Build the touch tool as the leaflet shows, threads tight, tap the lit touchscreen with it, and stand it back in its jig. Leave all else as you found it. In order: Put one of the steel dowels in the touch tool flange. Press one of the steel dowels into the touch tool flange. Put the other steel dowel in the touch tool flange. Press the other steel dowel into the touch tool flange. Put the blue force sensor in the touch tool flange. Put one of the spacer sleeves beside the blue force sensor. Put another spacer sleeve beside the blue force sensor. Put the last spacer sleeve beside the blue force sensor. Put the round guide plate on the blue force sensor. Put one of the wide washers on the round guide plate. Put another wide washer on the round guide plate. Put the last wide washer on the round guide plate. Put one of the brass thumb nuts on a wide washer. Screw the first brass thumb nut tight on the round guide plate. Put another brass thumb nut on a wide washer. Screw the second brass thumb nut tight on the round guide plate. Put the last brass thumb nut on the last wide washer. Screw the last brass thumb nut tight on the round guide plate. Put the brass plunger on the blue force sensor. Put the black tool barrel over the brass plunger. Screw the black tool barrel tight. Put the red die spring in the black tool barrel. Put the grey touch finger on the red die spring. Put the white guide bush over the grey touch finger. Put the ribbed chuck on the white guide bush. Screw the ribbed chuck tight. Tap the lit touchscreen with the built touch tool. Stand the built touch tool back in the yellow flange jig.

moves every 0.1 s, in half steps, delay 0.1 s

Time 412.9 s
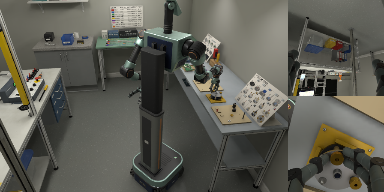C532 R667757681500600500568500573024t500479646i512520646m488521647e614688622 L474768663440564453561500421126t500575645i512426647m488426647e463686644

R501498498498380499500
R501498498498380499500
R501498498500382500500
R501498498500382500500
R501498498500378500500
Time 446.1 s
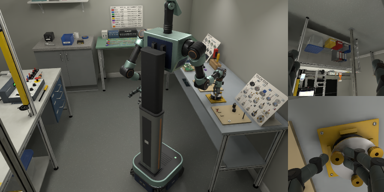C532 R668756664501600500480500598025t500478646i512521647m488520646e612695608 L474768663440564453561500421126t500575645i512426647m488426647e463686644

R500498500500380500500
R500498500500382500500
R500498500498382499500
R500498500498380499500
R500498500500380500500
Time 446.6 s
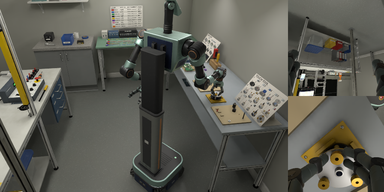C532 R669756664501600500404501529025t500478646i512521647m488520646e612695608 L474768663440564453561500421126t500575645i512426647m488426647e463686644

R498498499500382500500
R498498499500380500500
R498498499500398500500t500506500i500495500m500495500
R498498499500442500500
Rt500506500i500495500
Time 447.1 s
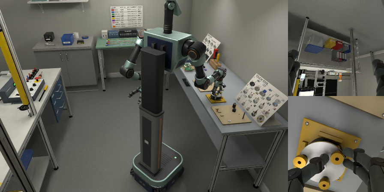C532 R669756664500600500417500445018t500482646i512518647m488517647e612695608 L474768663440564453561500421126t500575645i512426647m488426647e463686644

Rt500506500i500495500m500495500
Rt500501499i500495500m500499500
Rt500504498i500498499m500498499
Rt500510495i500494497m500494497
Rt500516494i500490496m500489496
R498498499500518500500t500513495i500492497m500492497
R499498497500560500500
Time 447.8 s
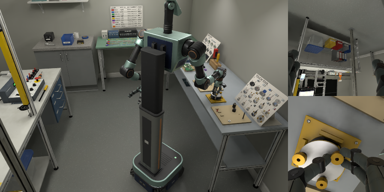C532 R669756664500600500417500445013t500485645i512514646m488515646e612695608 L475768663440564453561500421126t500575645i512426647m488426647e463686644

R497498497500600500500
R497498497500616500500i500492497
R497498497500618500500t500513495i500491497m500492497
R497498497500622500500t500514494i500490496m500491497
R497498497503620499500t500516493i500489495m500489496
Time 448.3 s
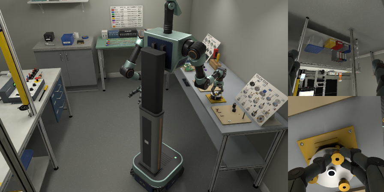C532 R669756664500600500405500532012t500485645i512514646m488515646e612695608 L475768663440564453561500421126t500575645i512426647m488426647e463686644

R497498497503618499500
R496498499500622500500i500489496
R496498499500620500500
R496498499502618501500
R496498499503620499500
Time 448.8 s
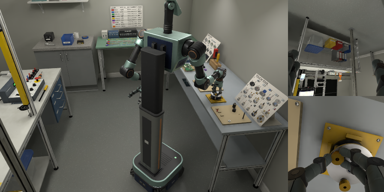C532 R668756663501600500481500598011t500485645i512514646m488514646e612695607 L474768663440564453561500421126t500575645i512426647m488426647e463686644

R496498501500620500500
R497498501500620500500
R497498501502620501500
R497498501503620499500
R497498501500618500500
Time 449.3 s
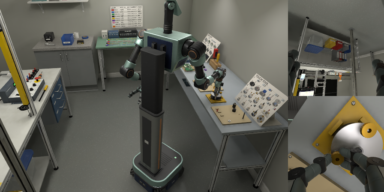C532 R668756664500600500577500564011t500486645i512514646m488514646e611695607 L474768663440564453561500421126t500575645i512426647m488426647e463686644

R499498502500620500500
R499498502500620500500
R500498500501620498500
R500498500503618499500
R500498500503618499500
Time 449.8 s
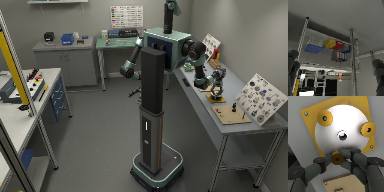C532 R668756664501600500593499464011t500486645i512514646m488514646e611695608 L474768663440564453561500421126t500575645i512426647m488426647e463686644

R501498498500620500500
R501498498500618500500
R501498498500618500500
R501498498502620501500t500511495i500492497m500493497
R501498498502622501500t500503499i500498499m500498499
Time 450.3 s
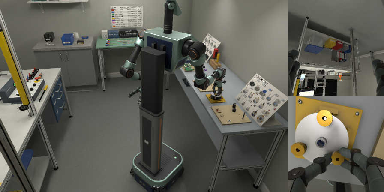C532 R668756665501600500513500401011t500486645i512514646m488514646e612695608 L474768663440564453561500421126t500575645i512426647m488426647e463686644

R501498498500610500500t500499500i500501500m500501500
R499498497500570500500t500498500i500502500m500502500
R499498497500530500500t500497500i500503500m500503500
Rt500496500i500504500m500504500
Ri500504500m500502500
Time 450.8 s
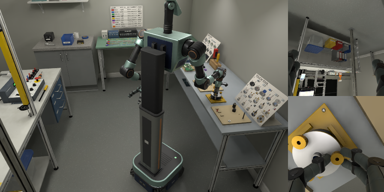C532 R668756664500600500451500413018t500482646i512517646m488517646e612695608 L474768663440564453561500421126t500575645i512426647m488426647e463686644

Rt500497500m500501500
R498498499500478500500m500501500
R496498499500434500500
R496498499500396500500
R496498499500384500500
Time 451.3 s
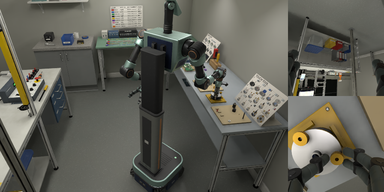C532 R668756664500600500480500402023t500479645i512520646m488520646e612695608 L474768663440564453561500421126t500575645i512426647m488426647e463686644

R496498499500382500500
R496498499500380500500
R497498497500380500500
R499498497500378500500
R499498497500380500500
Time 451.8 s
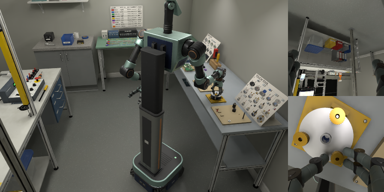C532 R668756664500600500575500434024t500479645i512520646m488520646e612695608 L474768663440564453561500421126t500575645i512426647m488426647e463686644

R499498497500380500500
R499498496500382500500
R499498496500382500500
R499498497500380500500
R499498497500380500500
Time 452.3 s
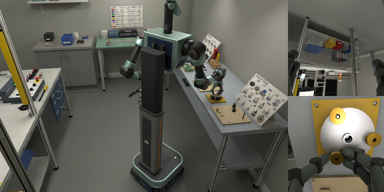C532 R668756664500600500590500544024t500479645i512520646m488520646e612695608 L474768663440564453561500421126t500575645i512426647m488426647e463686644

R499498497500380500500
R501498496501382498500
R501498496501380498500
R501498498498380499500
R500498500498380499500
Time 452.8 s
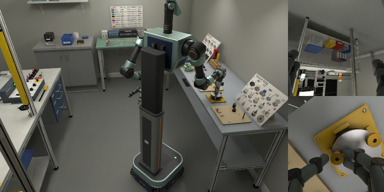C532 R668756663501600500516499599024t500479645i512520646m488520646e611695607 L474768663440564453561500421126t500575645i512426647m488426647e463686644

R500498500500380500500
R501498498500382500500
R501498498498380499500
R500498500498380499500
R499498502500378500500
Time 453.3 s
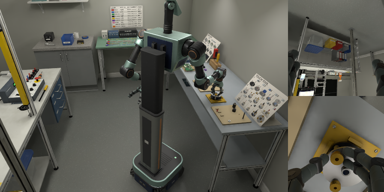C532 R669756664501600500421501562024t500479645i512520646m488520646e612695608 L474768663440564453561500421126t500575645i512426647m488426647e463686644

R499498502500382500500
R500498500500380500500
R498498499498378499500
R498498499498390499500t500505500i500496500m500496500
R498498499500434500500
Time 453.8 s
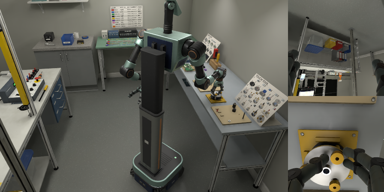C532 R669756664501600500408501462024t500479645i512520646m488520646e612695608 L474768663440564453561500421126t500575645i512426647m488426647e463686644

R498498499500472500500t500505500i500496500
Rt500505500i500496500m500496500
Rt500500499i500496500m500501500
Rt500502499i500499500m500499500
Rt500508497i500496498m500495498
Rt500514495i500492497m500491497
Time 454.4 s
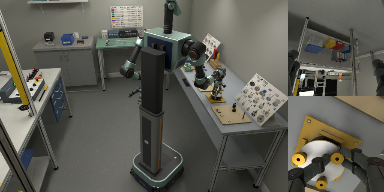C532 R669756664501600500417500444016t500483645i512516647m488516646e612695608 L474768663440564453561500421126t500575645i512426647m488426647e463686644

R499500497500512500500t500510497i500494498m500494498
R499498497502552501500t500510496i500493498m500494498
R498498495502594501500t500510496m500493498
R498498495500616500500t500511496i500492497m500493498
R497498497500620500500t500513495i500491497m500492497
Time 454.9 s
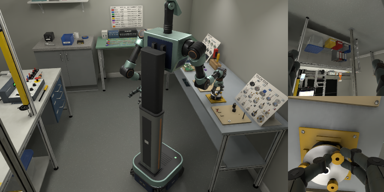C532 R669756664500600500400500495012t500485645i512515646m488515646e612695608 L475768663440564453561500421126t500575645i512426647m488426647e463686644

R497498497500622500500t500514494i500490496m500491497
R497498497502620501500t500516493i500489496m500490496
R497498497502618501500
R496498499500622500500
R496498499500622500500t500515493
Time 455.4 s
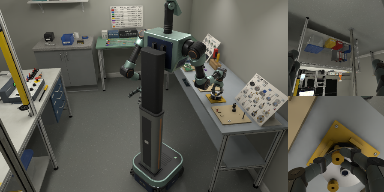C532 R669757663500600500448500585011t500486645i512514646m488514646e612695608 L475768663440564453561500421126t500575645i512426647m488426647e463686644

R496498501500620500500
R496498501501618498500
R496498501501620498500
R497498501503618499500
R497498501502620501500
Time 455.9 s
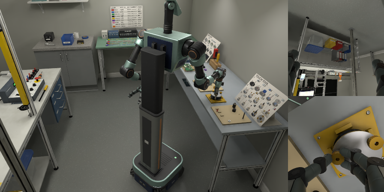C532 R668757663501600500548500588011t500486645i512514646m488514646e611695608 L474768663440564453561500421126t500575645i512426647m488426647e463686644

R497498501502622501500
R499498502500622500500
R499498502500620500500
R499498502501622498500
R500498500501618498500
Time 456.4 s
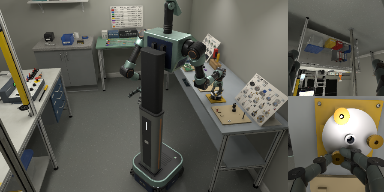C532 R668757664500600500600500500011t500486645i512514646m488514646e611695608 L474768663440564453561500421126t500575645i512426647m488426647e463686644

R500498500502620501500
R500498500502620501500
R500498500500620500500
R501498498500618500500
R501498498500620500500
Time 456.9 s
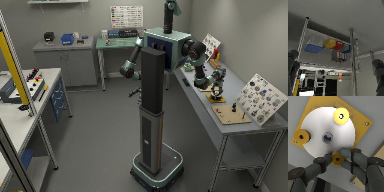C532 R668757665500600500548500412011t500486645i512514646m488514646e612695608 L474768663440564453561500421126t500575645i512426647m488426647e463686644

R501498498500620500500t500512495i500491496m500492497
R501498498500618500500t500505498i500496499m500497499
R499498496501618498500t500499500i500501500m500501500
R499498496501584498500t500498500i500502500m500502500
R499498497500538500500t500497500i500504500m500503500
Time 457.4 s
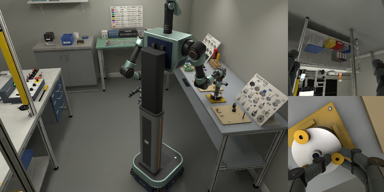C532 R668757664501600500455500411015t500483645i512516646m488516646e612695608 L475768663440564453561500421126t500575645i512426647m488426647e463686644

Rt500497500i500504500m500504500
Rm500502500
R498498499500496500500t500498500m500501500
R498498499500460500500t500498500i500501500m500501500
R496498499500416500500
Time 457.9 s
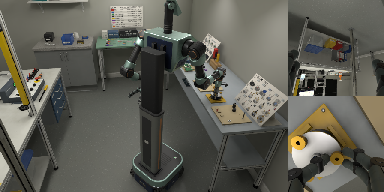C532 R668757664500600499460500408022t500480645i512519646m488519646e612694609 L474768663440564453561500421126t500575645i512426647m488426647e463686644

R496498499500388500500t500498500
R496498499500382500500
R496498499500382500500
R497498497500380500500i500501500m500501500
R497498497500380500500
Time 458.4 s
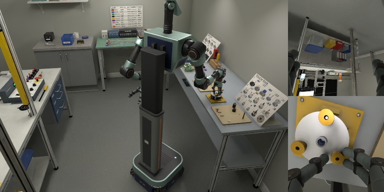C532 R668757664501600500558500419024t500479645i512520646m488520646e611695608 L474768663440564453561500421126t500575645i512426647m488426647e463686644

R499498497500382500500
R499498497500380500500
R499498497500380500500
R499498496500378500500
R499498496498380499500
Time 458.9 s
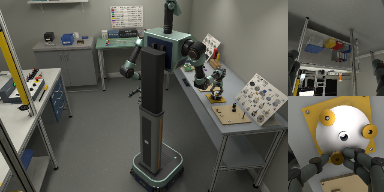C532 R668757664500600500599500512025t500479645i512521646m488520646e611695608 L474768663440564453561500421126t500575645i512426647m488426647e463686644

R499498496498382499500
R499498497500380500500
R501498498500382500500
R501498498500380500500
R501498498500380500500
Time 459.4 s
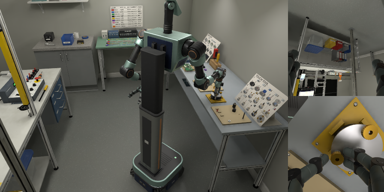C532 R668757664501600500538500592025t500479645i512520646m488520646e611695607 L474768663440564453561500421126t500575645i512426647m488426647e463686644

R501498498500380500500
R501498498498378499500
R500498500498380499500m500500501
R500498500500382500500
R500498500500382500500
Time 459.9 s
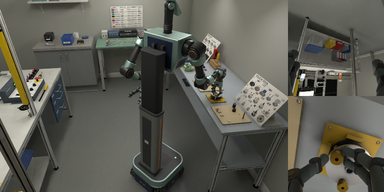C532 R668757664500600500438500578025t500479645i512520646m488520647e612695608 L474768663440564453561500421126t500575645i512426647m488426647e463686644

R501498498498382499500
R500498500498380499500
R498498499500378500500
R497500501500380500500
R498500499500380500500
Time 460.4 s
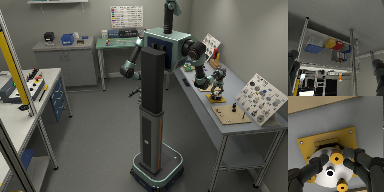C532 R669757664501600500401501484025t500479645i512520646m488520647e612695608 L474768663440564453561500421126t500575645i512426647m488426647e463686644

R498498499500404500500t500505500i500496500m500494500
R498498499500450500500
R498498499t500505500i500496500
Rt500500501i500496500m500494499
Rt500499500i500496500m500499499
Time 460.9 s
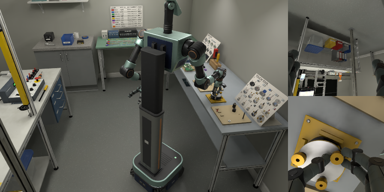C532 R668757664500600500417500444017t500481646i512516646m488515647e612695608 L474768663440564453561500421126t500575645i512426647m488426647e463686644

Ri500496500
Rt500505499i500499500m500497499
Rt500511496i500496498m500492498
Rt500512496i500495498
Rt500512495i500493497m500491497
R499498497500526500500i500492497m500491497
R499498497500570500500
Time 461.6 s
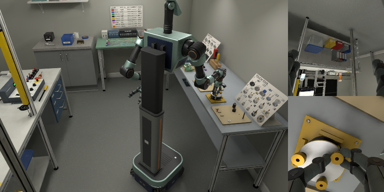C532 R669757664500600500414500449013t500484645i512515646m488513646e612695608 L475768663440564453561500421126t500575645i512426647m488426647e463686644

R499498496500606500500
R499498496501618498500
R498498495501620498500t500512496i500492497
R497498497502618501500t500513495i500491497m500490496
R497498497502620501500t500515494i500489496m500489496
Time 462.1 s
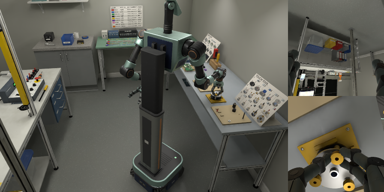C532 R669757664501600500410501544012t500484645i512514646m488513646e612695608 L474768663440564453561500421126t500575645i512426647m488426647e463686644

R497498497500622500500t500515493m500488495
R497498497500620500500
R497498497502620501500
R496496499502622501500
R496496499500620500500
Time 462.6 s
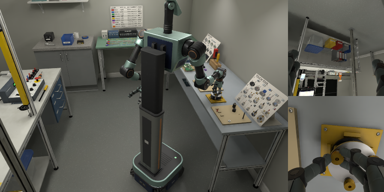C532 R668757664500600500497500600011t500485645i512514646m488513646e612695607 L474768663440564453561500421126t500575645i512426647m488426647e463686644

R496498499500618500500
R496498501500620500500
R496496501501618498500
R497496501501620498500
R497498501502620501500
